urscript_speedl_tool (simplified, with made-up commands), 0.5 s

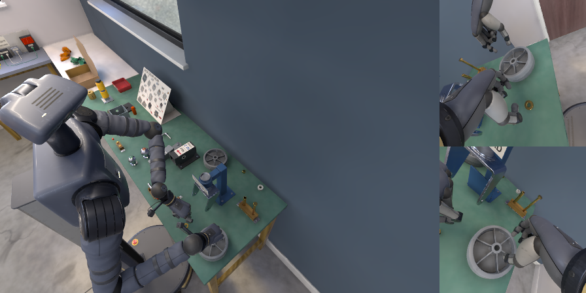R -57 1046 346, -1 100 3, 68 -1 73, 28, tips 15 17 125, 15 76 126, 6 44 74, -10 41 66, -22 39 60. L -204 1078 442, 1 100 -3, -91 2 40, 22, tips 16 -21 106, 16 -73 108, 6 -44 75, -10 -40 66, -21 -39 59. Base. Camera 1178, -1 76 65, 100 2 0

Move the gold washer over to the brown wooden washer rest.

right: speedl(in_tool([0.004, -0.001, 0.057, 0.02, -0.03, -0.03]), a=5)
right: rq_move(182)
right: set_thumb([0.000, 0.000, 0.000])
right: set_index([0.000, 0.000, 0.000])
right: set_middle([0.000, 0.000, 0.000])
right: set_ring([0.000, 0.000, 0.000])
right: set_little([0.000, 0.000, 0.000])
left: speedl(in_tool([0.001, 0.003, 0.057, -0.04, -0.03, 0.01]), a=5)
left: rq_move(196)
left: set_thumb([0.000, 0.000, 0.000])
left: set_index([0.000, 0.000, 0.000])
left: set_middle([0.000, 0.000, 0.000])
left: set_ring([0.000, 0.000, 0.000])
left: set_little([0.000, 0.000, 0.000])
set_base([0.000, 0.000, 0.000])
